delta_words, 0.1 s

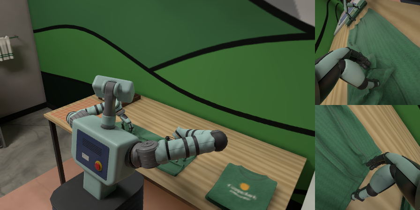R 167 958 1188, -17 96 -21, 61 27 75, 70, tips 12 -2 104, 18 81 105, 4 80 105. L -186 965 1495, 2 100 -1, -88 3 47, 38, tips 13 -14 105, 18 -65 105, 4 -64 106. Base. Camera 1020, 1 45 89, 100 -3 0

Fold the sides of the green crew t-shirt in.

R right 0 close 1t500501500i500500500m500500500 L down 18 cw 1 close 1t500500500i501501501m500500500 B500500500
